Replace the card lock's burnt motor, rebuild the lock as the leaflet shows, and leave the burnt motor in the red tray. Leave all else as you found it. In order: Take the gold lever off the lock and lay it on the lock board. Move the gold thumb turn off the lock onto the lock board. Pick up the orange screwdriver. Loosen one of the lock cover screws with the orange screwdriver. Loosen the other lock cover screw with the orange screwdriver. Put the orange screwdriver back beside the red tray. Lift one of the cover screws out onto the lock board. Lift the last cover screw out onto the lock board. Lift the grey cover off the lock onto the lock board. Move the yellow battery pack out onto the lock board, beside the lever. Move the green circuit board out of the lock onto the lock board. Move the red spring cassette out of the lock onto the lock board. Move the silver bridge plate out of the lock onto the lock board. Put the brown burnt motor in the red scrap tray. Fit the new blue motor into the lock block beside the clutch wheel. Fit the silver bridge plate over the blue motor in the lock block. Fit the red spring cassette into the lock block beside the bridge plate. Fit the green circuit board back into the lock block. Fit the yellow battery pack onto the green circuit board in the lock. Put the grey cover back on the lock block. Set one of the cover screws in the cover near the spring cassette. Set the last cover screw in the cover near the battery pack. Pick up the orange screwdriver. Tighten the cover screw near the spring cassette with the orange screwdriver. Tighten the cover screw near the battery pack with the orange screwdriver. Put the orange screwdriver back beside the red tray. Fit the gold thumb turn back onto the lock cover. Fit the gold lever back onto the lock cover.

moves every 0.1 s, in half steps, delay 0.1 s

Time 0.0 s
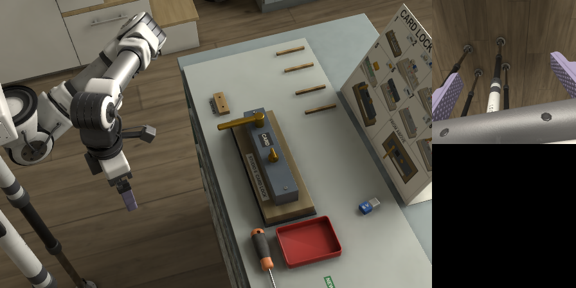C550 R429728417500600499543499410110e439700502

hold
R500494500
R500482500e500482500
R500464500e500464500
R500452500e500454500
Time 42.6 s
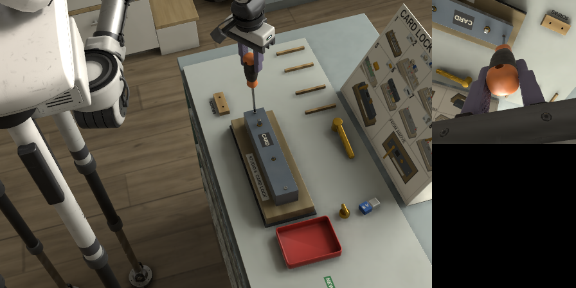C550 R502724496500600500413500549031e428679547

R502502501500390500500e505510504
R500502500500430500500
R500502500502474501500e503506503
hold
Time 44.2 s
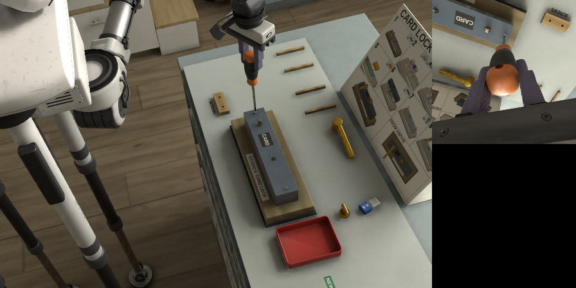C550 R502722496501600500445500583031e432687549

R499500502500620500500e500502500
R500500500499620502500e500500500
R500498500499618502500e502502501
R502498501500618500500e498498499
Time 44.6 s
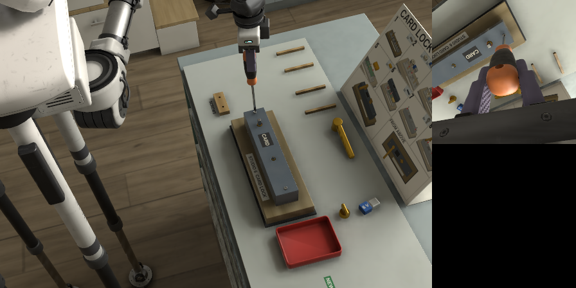C550 R502722496500600500529500596031e432687550

R501500502500620500500e500502500
R499500502500620500500e502504501
R500500500499620502500e500496500
R500500500499620502500e499492498
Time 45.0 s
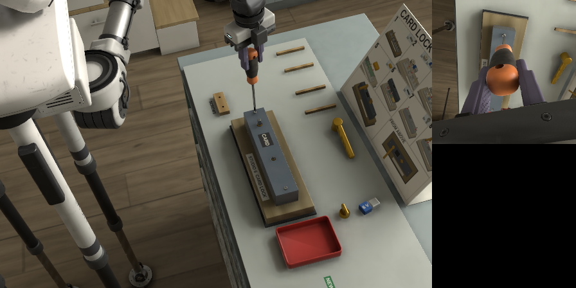C550 R502722497501600500592499538031e432687550

R500500500500620500500e502502501
R502500501500618500500e502502501
R502500499499618502500e504500499
R501500498499620502500e502498499
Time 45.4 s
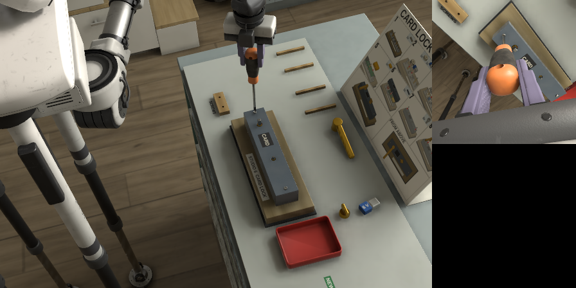C550 R502722497500600500593500463031e432687550

R501498498500620500500e501494498
R500498500500620500500e502502501
R500502500500612500500e500500500
R500508500500570500500
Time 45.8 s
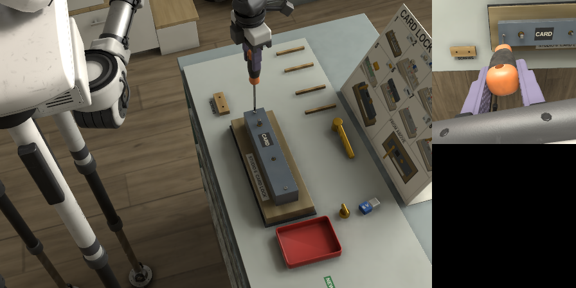C550 R502722496500600500521500402031e433687549

R500514500500518500500
R500510500500456500500e487480496
R499504502500406500500e480464490
R498502501500384500500
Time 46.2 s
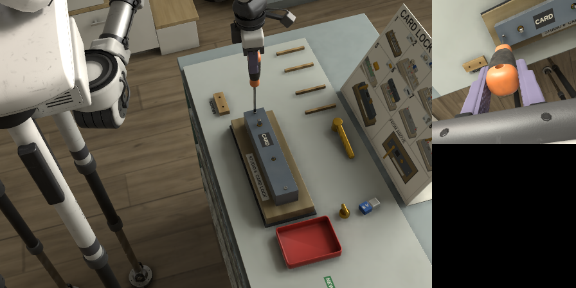C550 R502724497500600500523500403031e431684549

R500502500500380500500e480464488
R500502500500380500500e490478493
R500502500500382500500e500500500
R500502500500382500500e499506504
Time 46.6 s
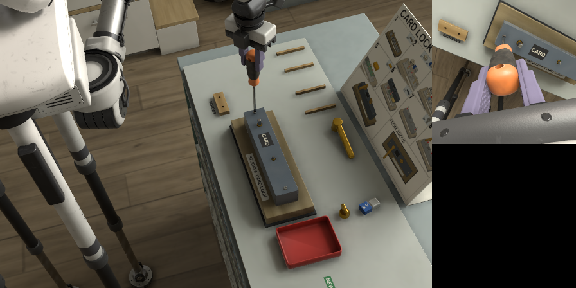C550 R502724497500600500590500456031e428679547

R500502500500380500500e498500501
R498502499500380500500e498502501
R498502499500380500500e499508504
R498502499500380500500e498502501
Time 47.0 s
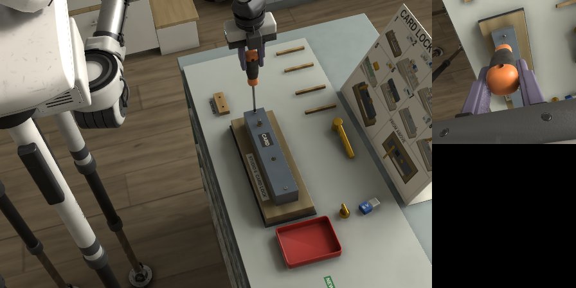C550 R502724497500600500591500541031e428679547

R500502500500380500500e499500502
R501502498500380500500e503506503
R501502498500380500500e502502501
R501502498501380498500e498498499
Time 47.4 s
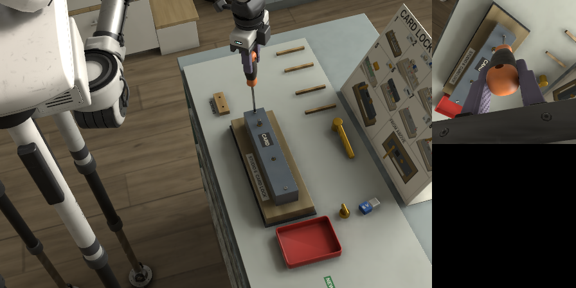C550 R502724497500600500526500596031e428679547

R500502500501380498500e499504502
R500502500501382498500e501506502
R502502501500382500500e500498500
R502502499500380500500e504500499
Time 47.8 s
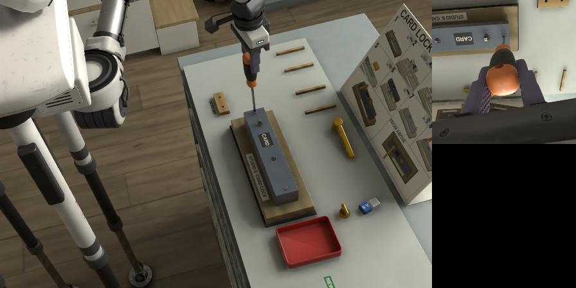C550 R502724496501600500443500582031e428679547

R502502499502380501500e503506503
R500502500502380501500e502500499
R502502501500388500500e495488496
R500502500500430500500
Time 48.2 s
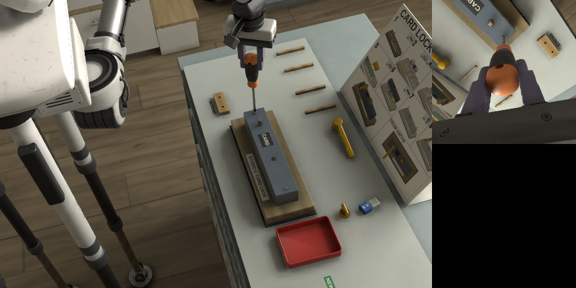C550 R502724496500600500400500508031e428679547

R500502500502474501500
hold
R499502502500500500500
hold
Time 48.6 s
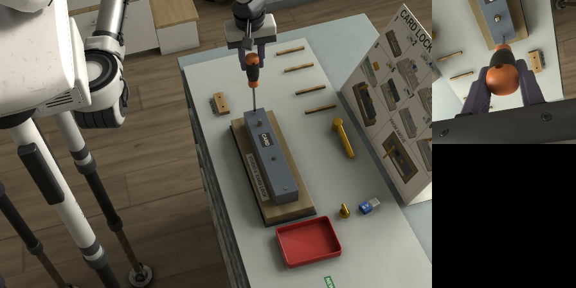C550 R502724496500600500401500487031e428677546

hold
R500494500
R500488500502508501500
R500486500502550501500
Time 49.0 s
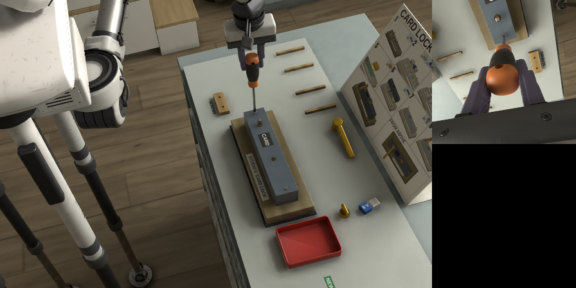C550 R502723496500600500401500488031e428677546

R500494500499594502500e524552519
R502500501498616501500
R502502501500618500500e516536511
R498500499500618500500e507516504
